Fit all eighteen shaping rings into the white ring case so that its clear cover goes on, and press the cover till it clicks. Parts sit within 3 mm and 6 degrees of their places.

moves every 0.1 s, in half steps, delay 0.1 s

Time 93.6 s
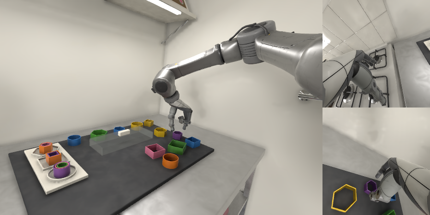C514 R528568434500600500587500549031t513518634i516584635m507547580r489544571e576478388 L413520283500600500595500470104t509510633i525388635m507387635r489387631e439499190

R500496498
hold
R503502496
R503510494500502500500
R503518496
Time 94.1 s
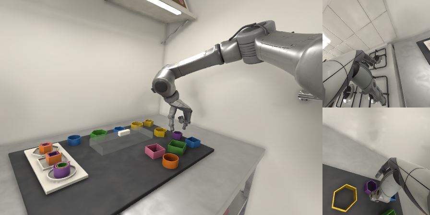C514 R528568434500600500588500548031t513518634i516584635m507547580r489544571e575479388 L413520283500600500595500470104t509510633i525388635m507387635r489387631e439499190

R502522498
R503520496t500503500i500497500
R501514496t501506500i500493500
R501506496t501504500i500494500
Rt501504500i500496500
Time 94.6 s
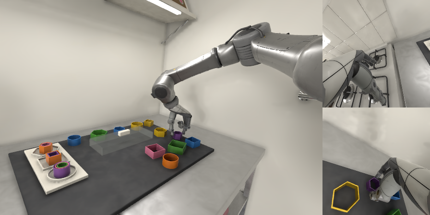C514 R528574434500600500588500548027t514521634i516580635m507547580r489544571e573480388 L413520283500600500595500470104t509510633i525388635m507387635r489387631e439499190

Rt501503500i500496500
Rt501504500i500496500
R502490498t500501500i500499500
R502478498t500505499i500495499m500500499r500500499
R497456493t500509498i501491498m500500497r500500497
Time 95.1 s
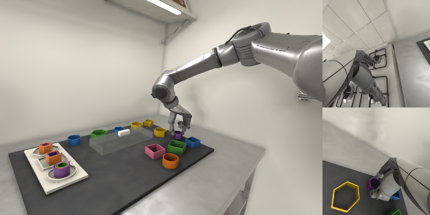C514 R528572434500600500588500548021t514524634i516576635m507547579r489544571e574479388 L413520283500600500595500470104t509510633i525388635m507387635r489387631e439499190

R488430490500498500500t500511498i501489498m500500496
R467424480500492500500t500510498r500500497
R437438465500486500500t501511498i502488498m500500497r500500497
R415460455500482500500t501511498m500500497r500500497
R405482451500480498500t500512498m500500497r500500497e425488497
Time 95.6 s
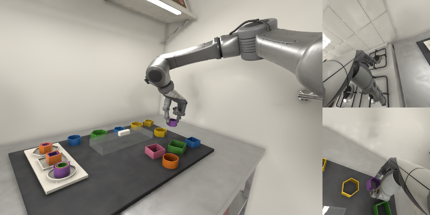C514 R518557428499600500584501554020t514525634i517575635m507547574r489544567e574476387 L413520283500600500595500470104t509510633i525388635m507387635r489387631e439499190

R405496449500478498500t501512497i501489497m500500497r500501497e420490494
R406498447500478500500t501512497m500500497r500501497e420494492
R408498447500480502500t501512497m500500497r500501497e421498490
R407496449500480502500t501511498m500501497
R405496449500478502500t501511498r500501498
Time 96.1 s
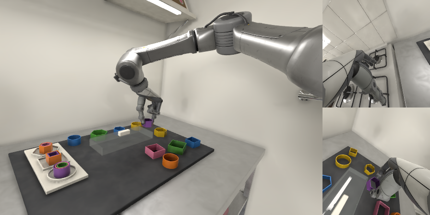C514 R491556415500600500571500570020t514525634i517575635m507547569r489545562e555474385 L413520283500600500595500470104t509510633i525388635m507387635r489387631e439499190

R404498447500478500500t501511498m500502499
R405498449500480500500t501512498r500501499
R405498449500480502500t501512498
R406498447500478502500
R406496447502478502500
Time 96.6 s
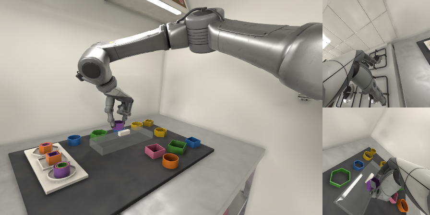C514 R465556401501600499556500583021t514525634i517575635m507549568r489546560e533475380 L413520283500600500595500470104t509510633i525388635m507387635r489387631e439499190

R405496449502478502500
R407496449500478502500
R407496449500478502500e422512450
R407498449502480502500
R407498449502480502500
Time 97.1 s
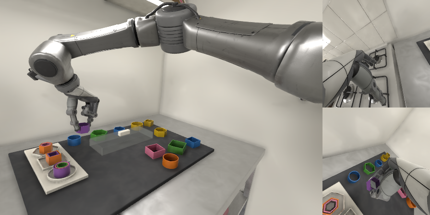C514 R435556386501600499536500593021t514525634i517575635m507549568r489546560e509478366 L413520283500600500595500470104t509510633i525388635m507387635r489387631e439499190

R411502452502480502500
R424510458502482502500
R445522468502486502500
R467526480502492502500
R485522491502496502500
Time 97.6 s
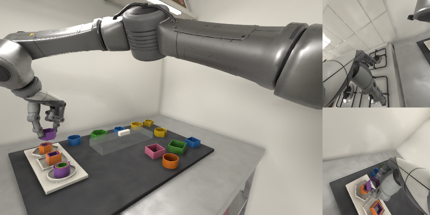C514 R417561376501600500523500597021t514525634i517575635m507549568r489546560e495485354 L413520283500600500595500470104t509510633i525388635m507387635r489387631e439499190

R498514498
hold
R504498499500500502500
R502496498
hold
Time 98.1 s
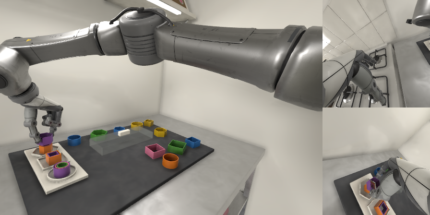C514 R416563376500600500522500598021t514525634i517575635m507549568r489546560e495486354 L413520283500600500595500470104t509510633i525388635m507387635r489387631e439499190

hold
hold
R505498497
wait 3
R502502498500502500500
R502506498500504500500
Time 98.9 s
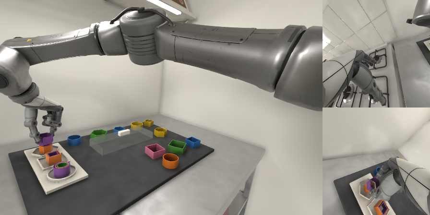C514 R416563376500600500522500597021t514525634i517575635m507549568r489546560e495487354 L413520283500600500595500470104t509510633i525388635m507387635r489387631e439499190

R502508498
R502512498
R504518499
R504522499
R502520498
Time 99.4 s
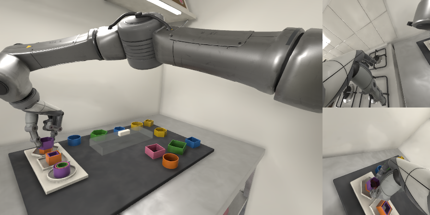C514 R416568377500600500524500597021t514525634i517575635m507549568r489546560e494489353 L413520283500600500595500470104t509510633i525388635m507387635r489387631e439499190

R500514498
R501506496
R503500496
hold
hold
R502498498t501509498i500492498
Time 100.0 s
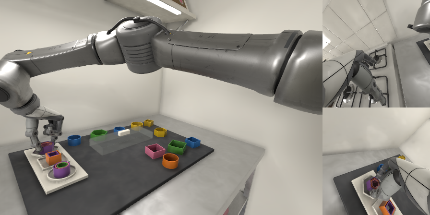C514 R416571377500600500524500597021t514525634i517575635m507549568r489546560e493491353 L413520283500600500595500470104t509510633i525388635m507387635r489387631e439499190

Rt500503500i500497500
Rt500499500i501500500
R503498496i501500500
Rt500499500i500501500
R503496496
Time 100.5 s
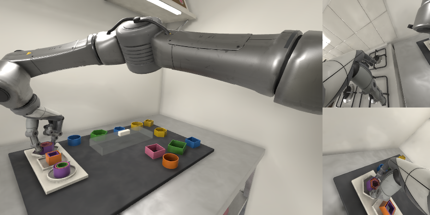C514 R416571377500600500524500597023t514523634i517576635m507549568r489546560e493491353 L413520283500600500595500470104t509510633i525388635m507387635r489387631e439499190

R502486498t500497500i500503500
R504472501t499494500i500506500m500499503r500499503
R511454508i500506500m500498507r500499506
R521442520500502500500t500501500i499500500m500498508r500499506
R539454543500506500500t500499500i500502500m500499507r500499506
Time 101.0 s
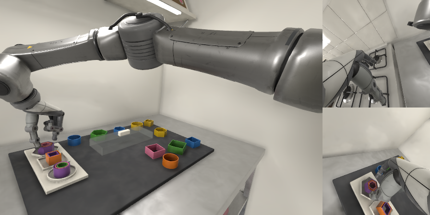C514 R417564378500600500524500597031t513518634i517583635m507547573r489545564e496486356 L413520283500600500595500470104t509510633i525388635m507387635r489387631e439499190

R556474565500508500500t500496500i500504500m500500505r500499505
R564490574500510500500r500499504
R566496577500510500500
R566498575500510498500m500500501
R566498575500510498500
